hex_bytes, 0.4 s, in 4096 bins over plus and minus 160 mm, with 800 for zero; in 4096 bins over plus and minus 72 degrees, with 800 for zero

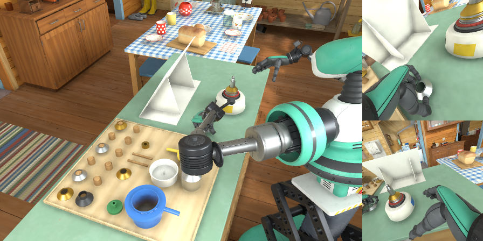R 412 719 1254, -57 65 -50, -68 -4 73, 96, tips 15 -12 123, 21 106 124, 4 106 125, -13 107 122, -28 104 102. L 114 852 994, 17 98 12, 57 0 -82, 32, tips 16 -15 109, 16 -79 109, 6 -45 63, -10 -42 56, -22 -42 51. Base. Camera 858, 0 63 78, 100 0 0

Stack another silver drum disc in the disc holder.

8008008008008008000008008008008008008008008008008008008008008008008317F9725800800800D368007D97EF80782E7E8800800800800800800800800800800800800
